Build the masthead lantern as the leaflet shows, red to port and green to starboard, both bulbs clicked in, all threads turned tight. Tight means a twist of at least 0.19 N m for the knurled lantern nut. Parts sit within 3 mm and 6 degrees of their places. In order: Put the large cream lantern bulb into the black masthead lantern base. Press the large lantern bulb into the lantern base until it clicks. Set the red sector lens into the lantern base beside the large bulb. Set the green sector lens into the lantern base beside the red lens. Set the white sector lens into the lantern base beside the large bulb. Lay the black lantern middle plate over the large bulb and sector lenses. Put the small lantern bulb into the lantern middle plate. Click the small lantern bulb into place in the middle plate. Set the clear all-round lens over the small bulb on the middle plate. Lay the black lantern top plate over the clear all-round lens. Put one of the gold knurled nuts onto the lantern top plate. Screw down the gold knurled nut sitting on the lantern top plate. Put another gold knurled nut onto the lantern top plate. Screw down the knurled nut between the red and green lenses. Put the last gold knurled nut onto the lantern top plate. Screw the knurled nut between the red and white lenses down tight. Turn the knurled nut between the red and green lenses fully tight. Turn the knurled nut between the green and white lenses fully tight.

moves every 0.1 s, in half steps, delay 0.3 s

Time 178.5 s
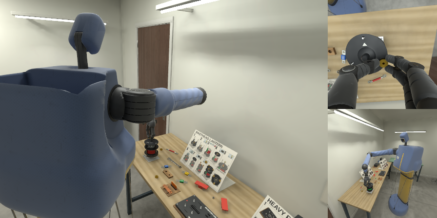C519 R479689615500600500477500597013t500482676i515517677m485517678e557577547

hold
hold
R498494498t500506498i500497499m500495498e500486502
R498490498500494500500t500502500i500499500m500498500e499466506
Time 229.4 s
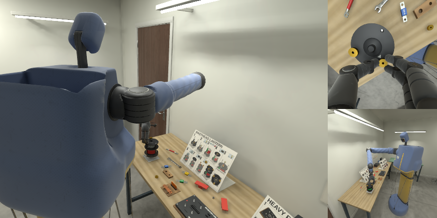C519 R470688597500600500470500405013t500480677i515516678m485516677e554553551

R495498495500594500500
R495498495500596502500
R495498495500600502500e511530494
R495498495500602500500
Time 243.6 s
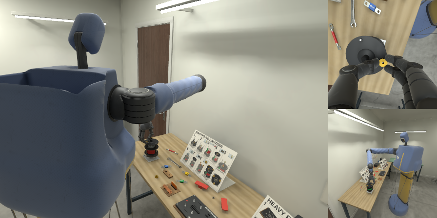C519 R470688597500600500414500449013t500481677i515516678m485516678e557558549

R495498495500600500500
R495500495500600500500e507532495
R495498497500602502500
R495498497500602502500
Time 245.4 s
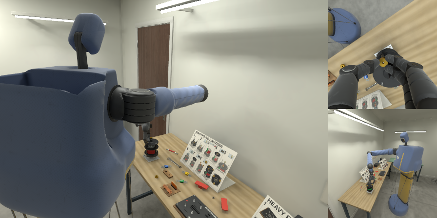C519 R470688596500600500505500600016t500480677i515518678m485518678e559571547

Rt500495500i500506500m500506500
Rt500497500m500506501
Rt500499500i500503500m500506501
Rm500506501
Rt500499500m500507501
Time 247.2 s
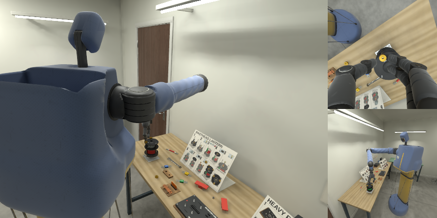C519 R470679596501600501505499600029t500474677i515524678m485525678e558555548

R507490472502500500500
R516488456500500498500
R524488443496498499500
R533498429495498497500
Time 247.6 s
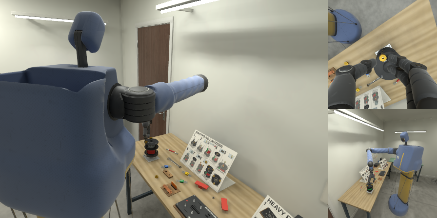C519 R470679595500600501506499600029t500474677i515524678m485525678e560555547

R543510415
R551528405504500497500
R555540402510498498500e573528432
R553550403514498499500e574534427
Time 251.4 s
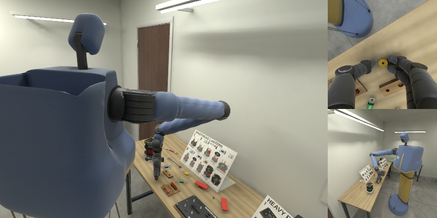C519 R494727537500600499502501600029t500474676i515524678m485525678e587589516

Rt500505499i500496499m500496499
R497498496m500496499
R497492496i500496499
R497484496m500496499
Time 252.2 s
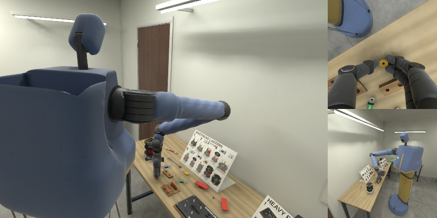C519 R494726537500600500502500600015t500481675i515517676m485519676e587587516

R498468498i500496499
R498476498m500496499
R498486500t500505498i500495499
Rm500495499
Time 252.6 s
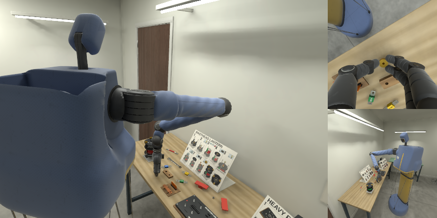C519 R494719537500600500502500600015t500481675i515517677m485519677e588582516

hold
R498498498500500498500
hold
hold
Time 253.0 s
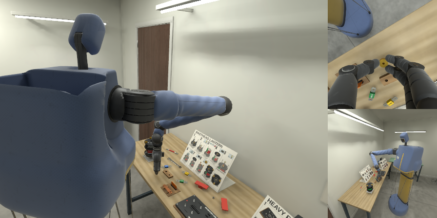C519 R494716537500600500502500600014t500481675i515517677m485518677e588581516

R498490498500490500500
R496480501500480500500
R497472507502466500500
R496466511506454499500e504470499
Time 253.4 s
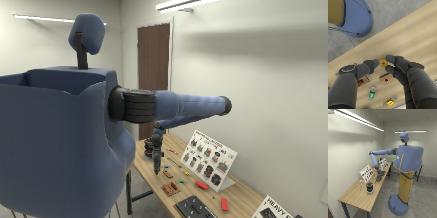C519 R494716537501600500501500600014t500481675i515517677m485518677e588581516

R497462515507438497500
R495460519509428494500
R496460523509420494500
R496462523507416493500e504468499
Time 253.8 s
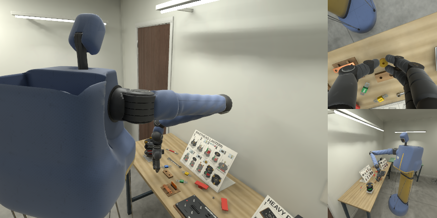C519 R494711539501600503474497596014t500481675i515517677m485518677e588576517

R498464523504416491500e499464504
R496466523500414490500e498466509
R496470523500414490500e499466506
R496472523500414490500
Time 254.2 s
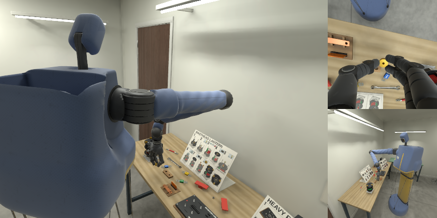C519 R494703544501600509425495566014t500481675i515517677m485518677e588569518

R496472523498416490500
R496472523496416491500
R499474525497416493500e499468504
R499476525497414493500t500506498m500496499e497468505
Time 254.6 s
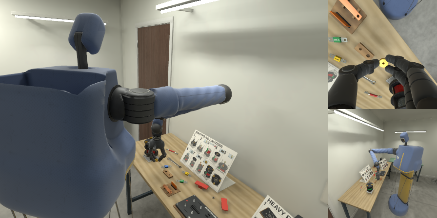C519 R494698549502599510401501510014t500481675i515517677m485518677e586563521

R496476523497414493500e493472507
R494476523495414493500e493476507
R497476525495414493500e495474505
R497478525495414493500e493472507
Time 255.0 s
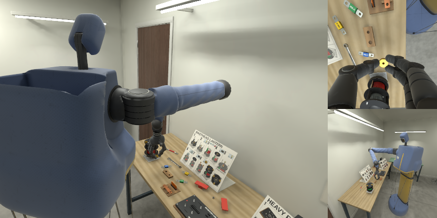C519 R494693554501600509413505451014t500481675i515517677m485518677e585556523

R497480525495414495500e491474508
R497478527495414495500e488472510
R497480525495414495500e488474510
R495480527495414497500e491476508
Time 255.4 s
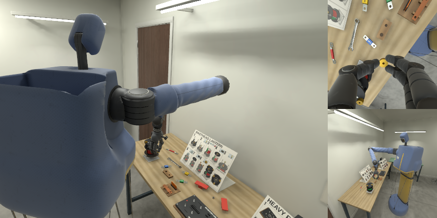C519 R494689560501600505458505409014t500481675i515517677m485518677e582550526

R495480527496416499500e489476508
R497482529496416499500e486474511
R497482529496414499500
R498482531496414499500
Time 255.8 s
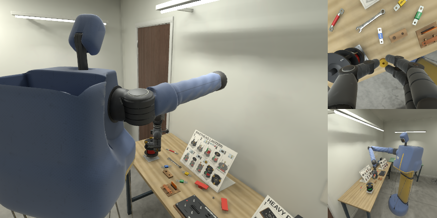C519 R494685566501600502518502402014t500481675i515517677m485518677e579544528

R496482531496414499500
R494484534498414500500
R494488534498414500500e495508507
R497488537498414500500e495508507
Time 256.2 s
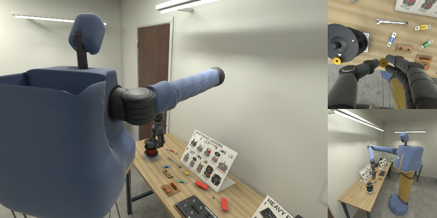C519 R494682572500600499572499430014t500481675i515517677m485518677e575539532

R497490537498416500500
R494490542500420502500
R491494538500428502500
R494498536502436500500
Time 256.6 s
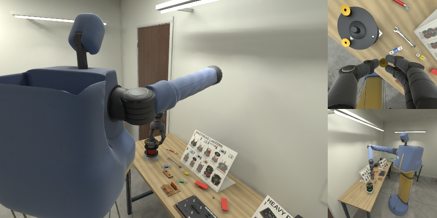C519 R493680580500600498599499485014t500481675i515517677m485518677e572538534

R496500531504446499500e482488513
R495500527504456501500
R496500521502468502500
R495502515502478500500
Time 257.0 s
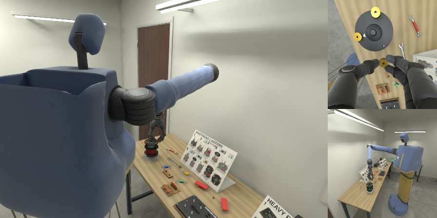C519 R493680588500600498594500535014t500481675i515517677m485518677e567535538

R495500507502488500500
hold
R498496498500500500500
hold
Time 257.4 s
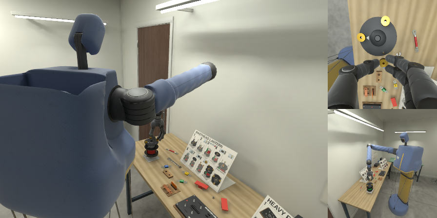C519 R492680593500600500584500554014t500481675i515517677m485518677e565534539

R498498498
R494504503
R489510508
R486516513498500498500
R486518513
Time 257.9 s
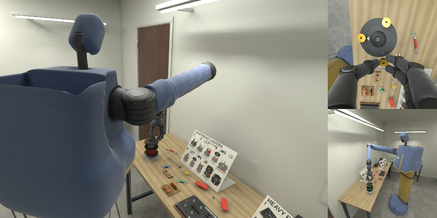C519 R492680593500600500584500554014t500481675i515517677m485518677e565535540

R491518508
R496516501
R497512496
R497508496502504500500
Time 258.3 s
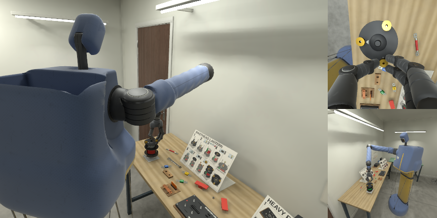C519 R490684596500600499584501554014t500481675i515517677m485518677e562538543

R496504501502526500500
R494500503500552500500
R498498502500566500500e509522496
R500498502500568502500
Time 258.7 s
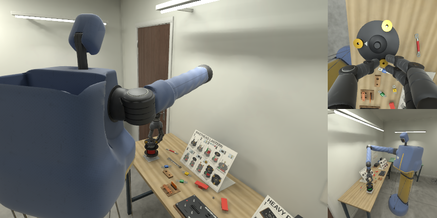C519 R490687596500600499585500552014t500482675i515517677m485518677e562540543

R502496500502568500500
R502496498502568500500t500507497i500496499m500495499
R501498496500568500500
R499498496500568500500e511524494
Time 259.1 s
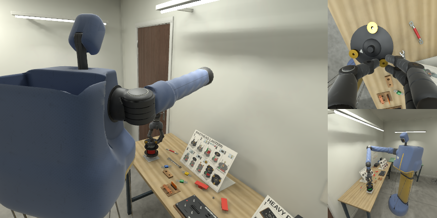C519 R490688596499600499600501509014t500481675i515517677m485518677e565544542

R497498494500568500500
R495498495500568500500
R495498497500566500500e506518497
R496498499500566500500
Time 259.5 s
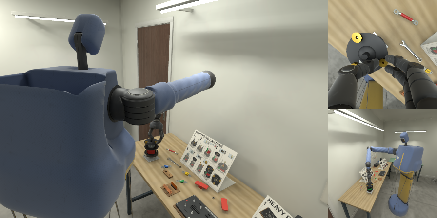C519 R490688596499600500592500461014t500481676i515516677m485517677e567549540

R496498499500568500500
R498498500500568500500
R500498498500568500500
R501498496500570500500
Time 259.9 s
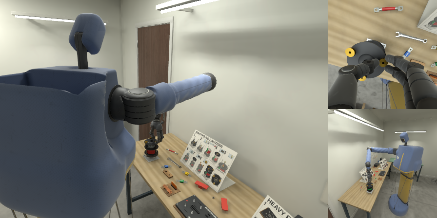C519 R490688597499600500563501422013t500481675i515516677m485517677e568552540

R501498496500582500500
R501498494500596500500
R499500494500600500500e506520497
R499500494500600500500
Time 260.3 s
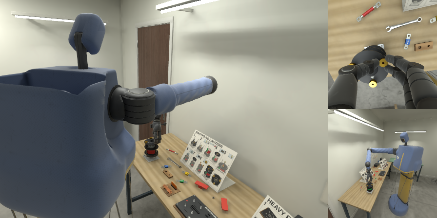C519 R490688597499600500517501402014t500481675i515516677m485517677e570558538

R499500494500600500500
R499500494500600500500
R499500492498600500500e502526498
R499500492498600500500e502522498
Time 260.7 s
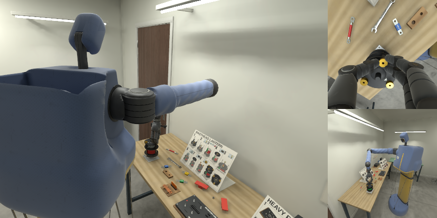C519 R491688597500600501448501414014t500481675i515516677m485517677e572562537

R497500493500600500500e503526495
R497500493500598500500e503526495
R497500493500598500500
R495500493500600500500
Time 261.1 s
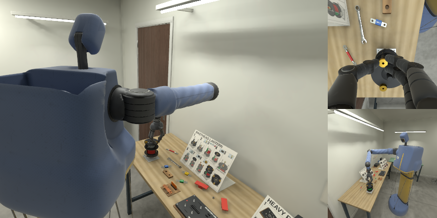C519 R491688596500600500405500470014t500481675i515516677m485517677e573567536

R495500493500600500500
R495500493500598500500e500520498
R495500495498598500500
R493500495498600500500
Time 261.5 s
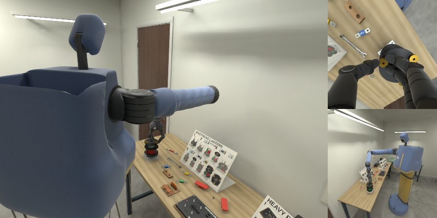C519 R491688596500600500408500540014t500481675i515516677m485518678e573572535

R493500495500600500500
R493500497500600500500e498522498
R493500497500600500500
R493500497500584500500
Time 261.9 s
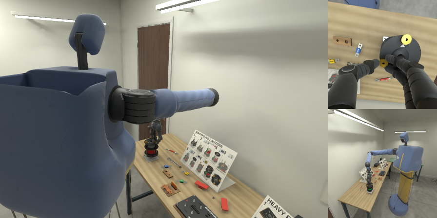C519 R491688595500600499456501590014t500482675i515517677m485518678e573576534

R495500497500548500500
R496498499e500498500
R496494499e499482504
R496492499e499480504
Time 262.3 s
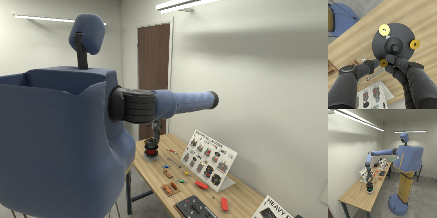C519 R490688595500600499519501598013t500482675i515517677m485518678e573579534

hold
R497494496500500500500
hold
hold
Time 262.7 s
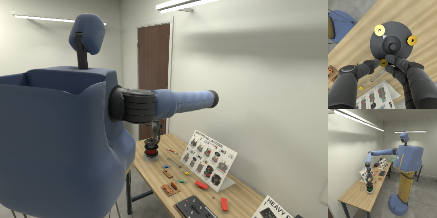C519 R490688595500600499521501598014t500482675i515517677m485518678e573576534

R498496498t500503499i500497499m500496499e502492500
R498496500502494500500t500501500i500499500m500499500e502476502
R498494500502468500500t500499500i500501500m500501500e501464504
R500492498502438500500t500498500i500503500m500503500
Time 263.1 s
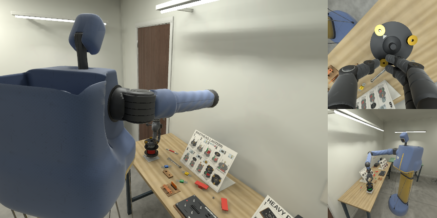C519 R490688595500600499521501598013t500482675i515517678m485519678e573575534

R500492498500420500500t500497500i500503500m500504500e500476502
R500492498500410500500e500476502
R498490500500404500500t500499500i500502500e497476505
R498492498500400500500t500498501i500503500m500501500e498480502
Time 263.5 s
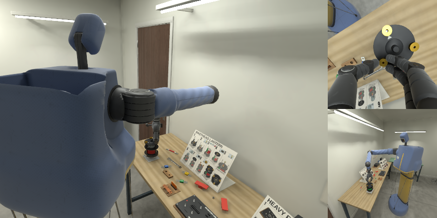C519 R491687595500600500484500599018t500480675i515520678m485521678e573568535

R498494498500400500500t500498501m500501500e497480505
R498498498500400500500t500497501
R498496500500398498500
R498496500500398498500e493478507
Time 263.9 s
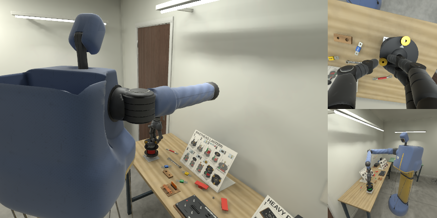C519 R491686595500600500424500565023t500477676i515523678m485523678e573563536

R498496500500398500500
R498498498498398500500e495478505
R498498498500402500500
R498496500500406498500e491478508
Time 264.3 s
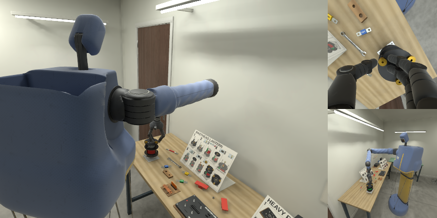C519 R491686596500600500400500497026t500476676i515523678m485523678e571558537

R498498498500408500500
R496498501500406500500
R496496499500404500500
R496496499500400500500
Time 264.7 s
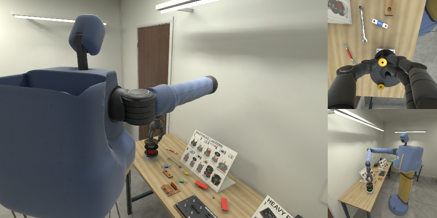C519 R491686596500600499425499434026t500476676i515523678m485523678e570554539

R496498499500398500500
R496498499500400500500
R496496499500400500500
R495496497502398500500e485474509
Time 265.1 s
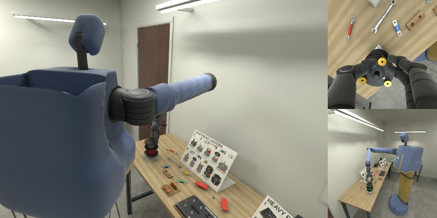C519 R491686596500600499487499401026t500476676i515523678m485523678e568550540

R497496496502398500500
R496496499500398500500
R497500496500400500500e485472507
R498500498500398500500
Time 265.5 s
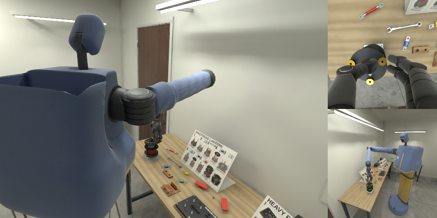C519 R490686596500600500556500417026t500476676i515523678m485523678e565544541

R497502496500398500500t500501500i500499500m500498500
R495504497500398500500t500505500i500495500m500494500
R497506496500398500500
R497506496500414500500t500505500i500495500m500494500
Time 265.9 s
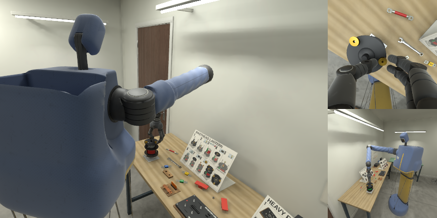C519 R490686596500600499597500476025t500476676i515523678m485523678e562538543

R498502498500452500500t500499500i500495500m500494500
R498500498t500499500i500499500m500494500e506512499
R498500498t500503499i500498499m500498499
R498500498500514500500t500508497i500496498m500497498e513528495
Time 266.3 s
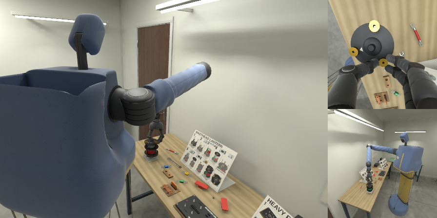C519 R490688596500600499595500532016t500480677i515519678m485517679e559535545

R496498499500548500500t500512496i500493497m500495497
R498498498500580500500t500508497i500496498m500496498
R498498500500594500500t500507498i500496499
R498498500500600500500t500508498i500495499m500495498
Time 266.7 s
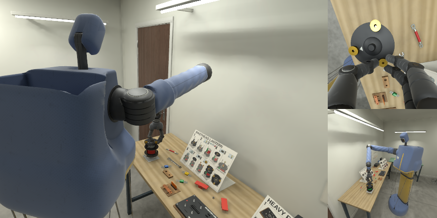C519 R490688596500600499598500519014t500481676i515517678m485516678e561539543

R500498500500602498500t500509497i500494498m500494498
R500498498500602498500m500493498
R500498498502602500500e515530491
R500498498502602500500
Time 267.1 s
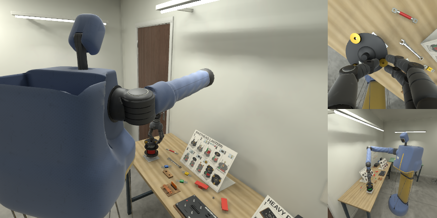C519 R490688596500600499587500451013t500481677i515517678m485515678e565546542

R500498498500602500500
R502498498500598500500
R501498496500594500500e509526492
R499498496500592498500e502508500
